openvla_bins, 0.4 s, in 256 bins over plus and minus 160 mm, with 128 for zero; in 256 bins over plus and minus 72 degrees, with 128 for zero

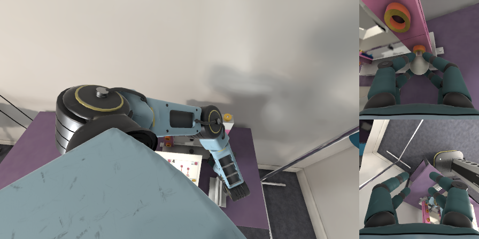R 484 255 335, 0 56 83, -84 45 -30, 39, tips 18 -27 131, 19 28 131, -19 27 131, -19 -27 131. L 179 178 760, -12 -33 94, 93 29 22, 11, tips 19 13 130, 19 -14 130, -19 -15 130, -19 15 130. Base. Head 52 56. Camera 1541, 0 -56 -83

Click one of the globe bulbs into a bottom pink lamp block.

128 129 128 128 128 128 88 128 128 128 128 128 128 128 128 128 128 128 128 128 122 133 128 128 128 0 127 126 126 128 131 125 128 131 125 128 124 124 128 128 128 128 128
